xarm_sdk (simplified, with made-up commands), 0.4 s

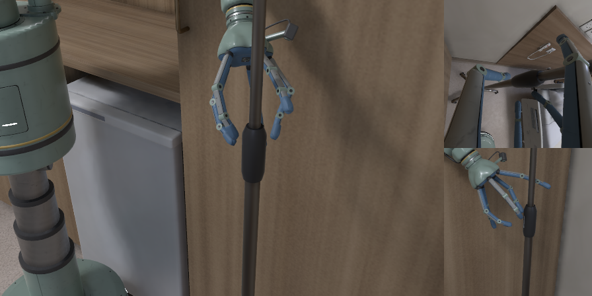R 492 504 1145, 69 -6 -72, -8 -100 0, 63, tips 0 -37 191, 119 -39 180, 23 31 191, -22 31 192, -117 -38 182. Camera 1199 321 1576, -83 15 -53, 18 98 0
arm.set_servo_cartesian([491.8, 504.1, 1144.7, 179.8, -43.7, -4.6])
arm.set_gripper_position(295)
arm.move_thumb(0.0, -36.8, 191.0)
arm.move_index(119.4, -38.8, 179.8)
arm.move_middle(22.8, 31.4, 191.5)
arm.move_ring(-22.4, 30.8, 192.0)
arm.move_little(-117.4, -38.2, 181.6)

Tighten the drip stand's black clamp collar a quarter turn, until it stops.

arm.set_servo_cartesian([417.7, 488.2, 1168.3, 179.7, -43.6, 6.5])
arm.set_gripper_position(469)
arm.move_thumb(0.0, -56.5, 191.5)
arm.move_index(136.9, -44.6, 166.7)
arm.move_middle(33.5, 46.1, 191.6)
arm.move_ring(-32.9, 45.8, 191.0)
arm.move_little(-137.0, -44.3, 166.6)
